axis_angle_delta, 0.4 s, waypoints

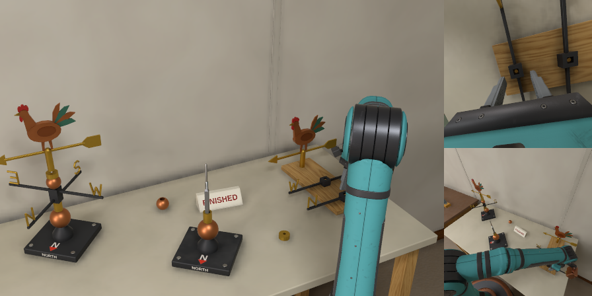R 413 -485 44, 5 19 -98, 97 -25 0, 51. Camera -389 770 992, 65 -59 -48, -67 -74 -1

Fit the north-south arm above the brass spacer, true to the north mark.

position: 0.0 0.0 -0.8; rotation: -0.96 -0.29 0.08 0.1
